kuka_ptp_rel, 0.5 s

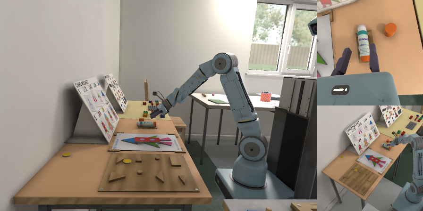R joints 33 20 -13 114 75 44 53, 526 -298 68, 79 1 -61, 2 -100 1, 47. Torso joints 253. Base. Camera 571 870 349, -7 -98 -19, -100 6 6

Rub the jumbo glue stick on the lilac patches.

PTP_REL {A1 0.36, A2 0.89, A3 0.28, A4 0.17, A5 1.76, A6 0.45, A7 -2.00}
